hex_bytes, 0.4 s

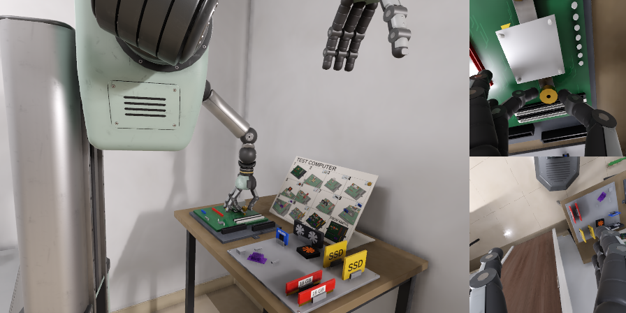R 203 -91 469, 0 100 0, -20 0 98, 126, tips 0 -75 145, 23 74 147, 0 74 147, -23 74 147. L 64 431 1165, 0 100 0, 98 0 22, 27, tips 0 24 144, 23 -82 143, 0 -21 146, -23 -81 144. Base. Camera 482, 1 18 98, 100 -5 0

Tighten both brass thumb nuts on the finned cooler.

80080080080080080000080080080080080080080080080080080080080380077F800800800BC1800800800800760789800800800800760789800800800
